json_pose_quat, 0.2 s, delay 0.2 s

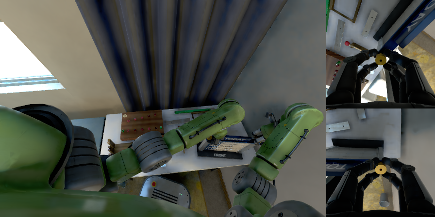R 468 -377 231, 0 0 -100, 29 -96 0, 4, tips 19 -10 147, 18 10 147, -18 10 146, -18 -10 146. L 409 -133 232, 0 0 -100, -61 -79 0, 13, tips 19 14 146, 18 -15 146, -18 -14 146, -18 14 146. Base. Camera 100 19 885, 52 17 -84, 31 -95 0
{"right": {"position": [0.468, -0.377, 0.231], "rotation": [0.001, 0.989, 0.149, -0.001], "gripper": 0.004, "thumb": [0.019, -0.010, 0.147], "index": [0.018, 0.010, 0.147], "middle": [-0.018, 0.010, 0.146], "ring": [-0.018, -0.010, 0.146]}, "left": {"position": [0.409, -0.133, 0.232], "rotation": [0.000, 0.946, -0.325, 0.001], "gripper": 0.013, "thumb": [0.019, 0.014, 0.146], "index": [0.018, -0.015, 0.146], "middle": [-0.018, -0.014, 0.146], "ring": [-0.018, 0.014, 0.146]}, "base": [0.000, 0.000, 0.000]}

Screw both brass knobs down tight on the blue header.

{"left": {"position": [0.409, -0.134, 0.232], "rotation": [0.000, 0.967, -0.254, 0.000], "gripper": 0.003, "thumb": [0.019, 0.008, 0.147], "index": [0.018, -0.009, 0.147], "middle": [-0.018, -0.008, 0.147], "ring": [-0.018, 0.009, 0.147]}}
